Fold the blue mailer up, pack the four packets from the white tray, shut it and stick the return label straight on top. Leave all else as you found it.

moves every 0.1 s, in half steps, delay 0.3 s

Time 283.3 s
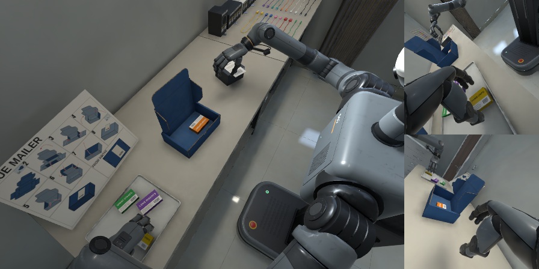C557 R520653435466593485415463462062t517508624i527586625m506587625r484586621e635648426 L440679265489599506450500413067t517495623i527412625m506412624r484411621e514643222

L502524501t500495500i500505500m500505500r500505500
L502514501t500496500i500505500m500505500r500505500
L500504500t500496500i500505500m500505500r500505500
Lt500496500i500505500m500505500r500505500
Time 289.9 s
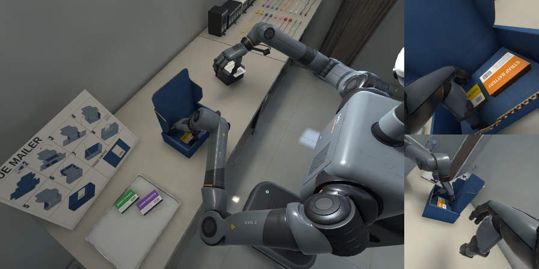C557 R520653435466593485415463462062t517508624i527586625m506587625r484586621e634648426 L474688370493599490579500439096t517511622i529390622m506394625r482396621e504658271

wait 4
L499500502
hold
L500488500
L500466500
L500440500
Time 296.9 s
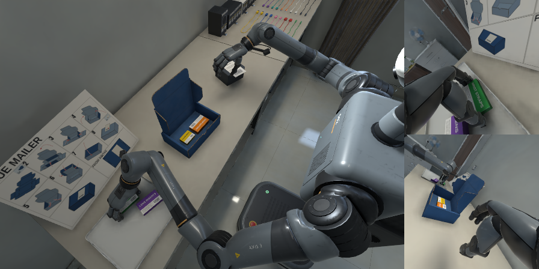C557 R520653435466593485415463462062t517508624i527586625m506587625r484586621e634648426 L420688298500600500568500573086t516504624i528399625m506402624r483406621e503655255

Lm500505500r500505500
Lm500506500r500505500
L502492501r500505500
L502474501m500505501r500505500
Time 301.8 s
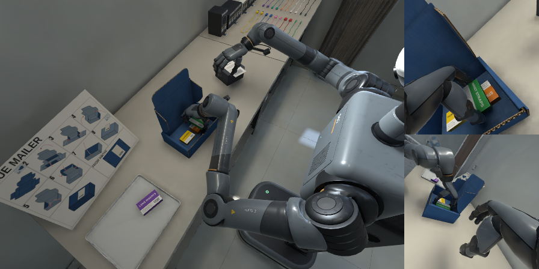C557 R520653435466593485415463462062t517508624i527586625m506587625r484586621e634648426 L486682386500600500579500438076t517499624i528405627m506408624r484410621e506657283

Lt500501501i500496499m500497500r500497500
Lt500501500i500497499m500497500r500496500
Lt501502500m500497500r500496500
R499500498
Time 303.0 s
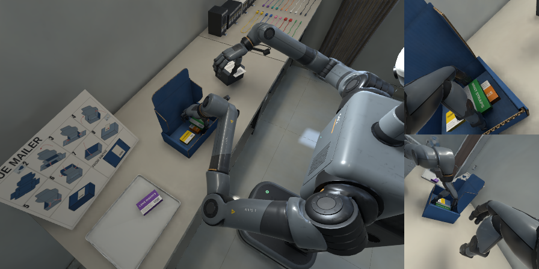C557 R520653435466593485415463462062t517508624i527586625m506587625r484586621e634648426 L486682386500600500579500438092t517508623i528401626m506398624r482398621e506657283

L503444495
L508424486
L519428459
R502498501 L534456424
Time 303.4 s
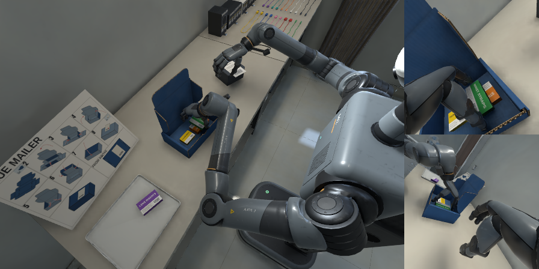C557 R520654435466593485415463462062t517508624i527586625m506587625r484586621e634648426 L486679386500600500579500438092t517508623i528403626m506397624r482398621e505655283

R501498498 L524482399
L489494390e501512403
L457500394e502502397
L437502399e508496399
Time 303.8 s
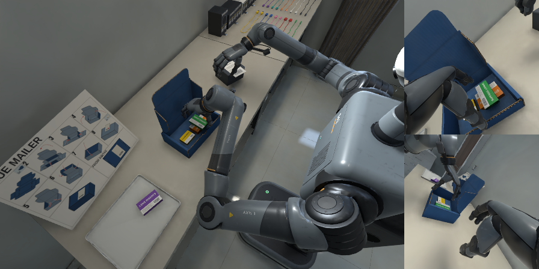C557 R520653435466593484415463463062t517508624i527586625m506587625r484586621e634648426 L491665377500600500579500438092t517508623i528403626m506397624r482398621e503654278

L428502403
R502500501 L425500406498502499500
L427502407498504499500
L430504405500504500500
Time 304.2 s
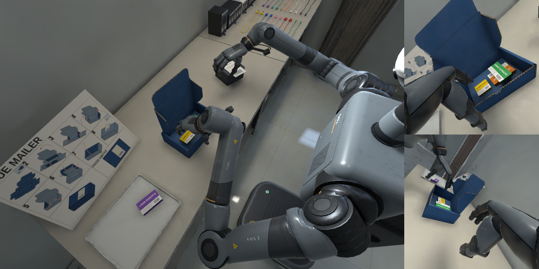C557 R520653435466593485415463462062t517508624i527586625m506587625r484586621e634648426 L483664354500600500579500438092t517508623i528403626m506397624r482398621e504656256

L430508405500506500500
R500500500 L430512403498510499500
L431514401498512499500
L430514403500512500500
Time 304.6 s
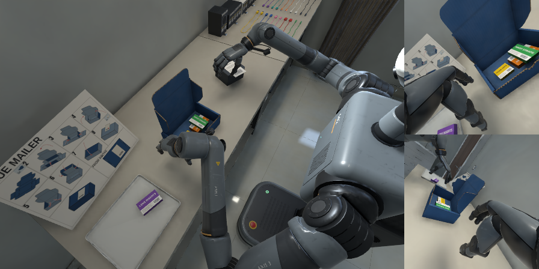C557 R520653435466593485415463462062t517508624i527586625m506587625r484586621e635648426 L467665333500600500577500436092t517508623i528403626m506397624r482398621e509653237

L433516408500512500500
L438522412500512500500
L454534432500508500500
R498500499 L477550463500504500500
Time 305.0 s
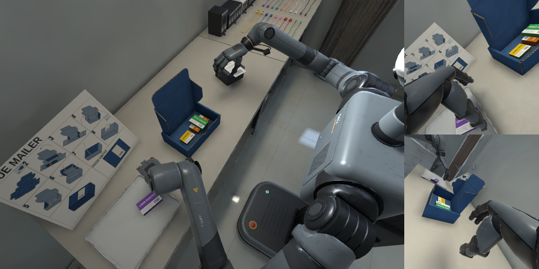C557 R520653435466593485415463462062t517508624i527586625m506587625r484586621e635648426 L452667312500600500571500430092t517508623i528403626m506397624r482398621e516649224

R500500500 L491546487
L498522499
hold
hold
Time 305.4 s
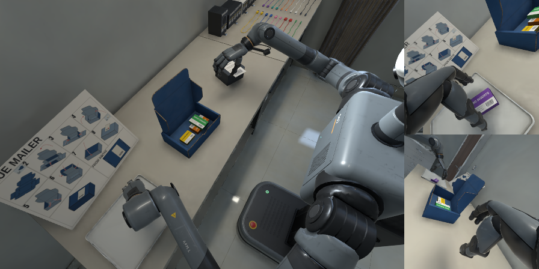C557 R520653435466593485415463462062t517508624i527586625m506587625r484586621e634648426 L442675297501600500566500425092t517508623i528403626m506397624r482398621e520649219

hold
hold
L501500498t500497500i500497498m500503500r500503500
Lt500494500i500500498m500505500r500505500
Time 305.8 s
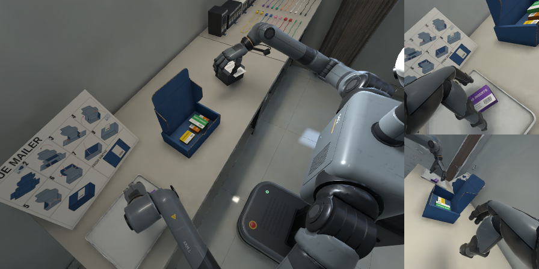C557 R520653435466593485415463462062t517508624i527586625m506587625r484586621e634648426 L442678297500600500566500425092t517508623i528403626m506397624r482398621e521650219

Lm500505500r500505500
Lt500495500i500500499m500505500r500505500
Lt500495500i500503499m500505500r500505500
Lt500494500i500505500m500505500r500505500
Lt500494500m500505500r500505500
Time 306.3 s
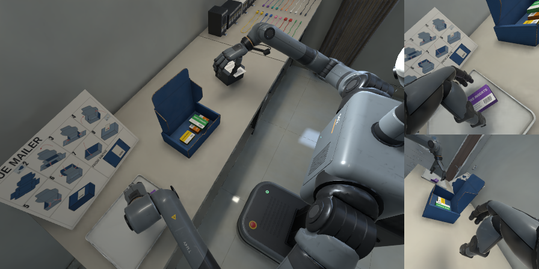C557 R520653435466593485415463462062t517508624i527586625m506587625r484586621e634648426 L442678297500600500566500425083t517502623i528403625m506403624r483403621e521650219

Lt500494500i499505500m500505500r500505500
Lt500495500i499505500m500505500r500505500
Lt500495500i499505500m500505500r500505500
Lt500495500i499505500m500505500r500505500
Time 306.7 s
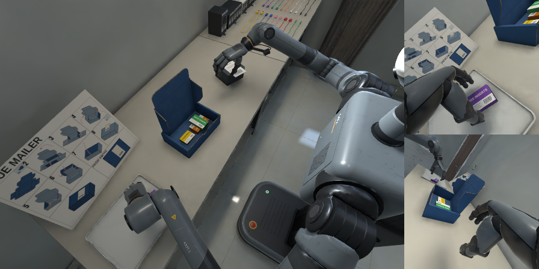C557 R520653435466593485415463462062t517508624i527586625m506587625r484586621e634648426 L442678297500600500566500425071t517496623i528408625m506408624r483409621e521650219

L499500502t500495500i499505500m500505500r500505500
Lt500496500i500505500m500505500r500505500
Lt500496500i500505500m500505500r500505500
Lt500496500i500505500m500505500r500505500
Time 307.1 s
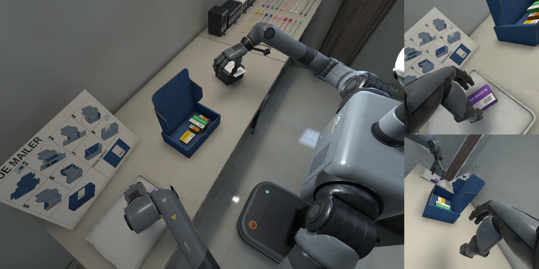C557 R520653435466593485415463462062t517508624i527586625m506587625r484586621e634648426 L442678297500600500566500425059t517490623i527414625m506414624r484415621e521650219

Lt500496500i500505500m500505500r500505500
Lt500496500i500505500m500505500r500505500
Lt500496500i500505500m500505500r500505500
Li500505500m500505500r500505500
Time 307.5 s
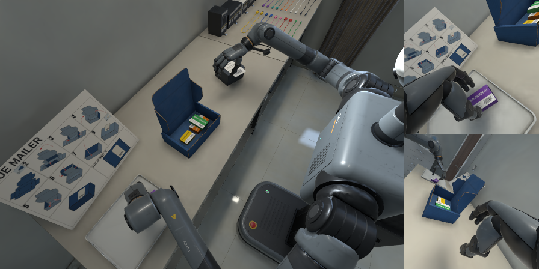C557 R520653435466593485415463462062t517508624i527586625m506587625r484586621e634648426 L442678297500600500566500425048t517485623i527421625m506421624r485421621e521650219

Lt500496500i500505500m500505500r500505500
Lt500496500i500505500m500505500r500505500
Lt500496500i500505500m500505500r500505500
Lt500496500i500505500m500505500r500505500
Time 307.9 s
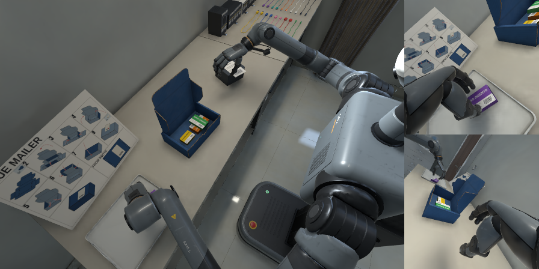C557 R520653435466593485415463462062t517508624i527586625m506587625r484586621e634648426 L442678297500600500566500425038t517481624i526427625m506427624r485427621e521650219

Lt500496500i500505500m500505500r500505500
Lt500496500i500505500m500505500r500505500
Lt500496500i500505500m500505500r500505500
Lt500496500i500505500m500505500r500505500
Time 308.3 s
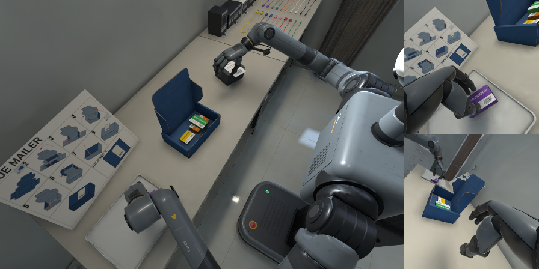C557 R520653435466593485415463462062t517508624i527586625m506587625r484586621e634648426 L442678297500600500566500425027t517477624i525433625m506433624r486433621e521650219

Lt500496500i500505500m500505500r500505500
Lt500495500i500505500m500505500r500505500
Lt500495500i499505500m500505500r500505500
Lt499495500i499505500m500505500r500505500
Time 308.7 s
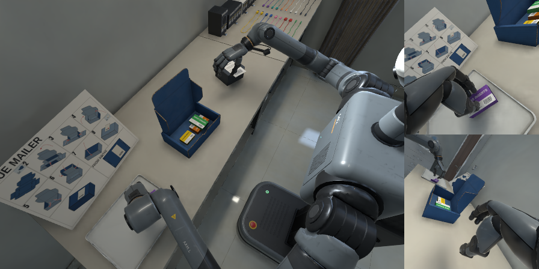C557 R520653435466593485415463462062t517508624i527586625m506587625r484586621e634648426 L442678297500600500566500425017t517472624i525439625m506439625r486439621e521650219

Lt499495500i499506500m500505500r500505500
Lt500495500m500505500r500504500
Lt500495500m500503500
Lt500495500
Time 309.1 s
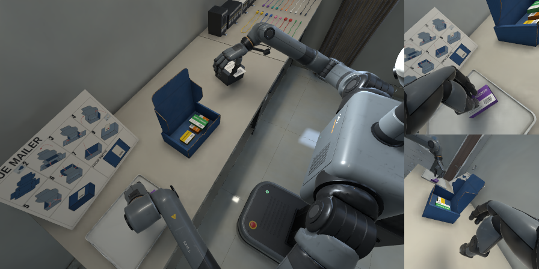C557 R520653435466593485415463462062t517508624i527586625m506587625r484586621e634648426 L442678297500600500566500425005t517467624i524445625m506445625r487445621e521650219

Lt500495500
L500502500t501496499i500503499m500501500
L501514498t501491497i500506498m500503499
L501528498t501493497i500505498m500502499
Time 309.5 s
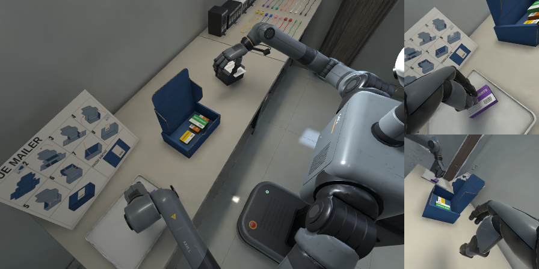C557 R520653435466593485415463462062t517508624i527586625m506587625r484586621e634648426 L442678297500600500566500425000t517461624i524448625m506449625r487448621e521650219

L501532498t500497499i500503499m500501499
L501528498
L501528498
L501538498t501492497i500505498m500502499
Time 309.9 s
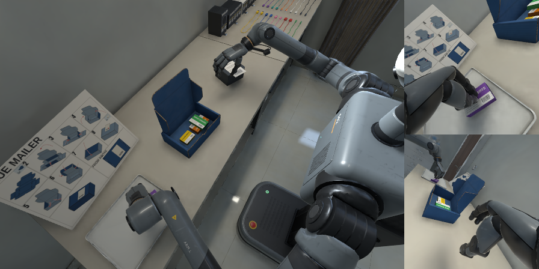C557 R520653435466593485415463462062t517508624i527586625m506587625r484586621e634648426 L442682297500600500566500425000t516459623i524449625m506450624r487448621e522652219

L501540498t502486495i499508497m500504498
Lt502485494i499509496
hold
hold
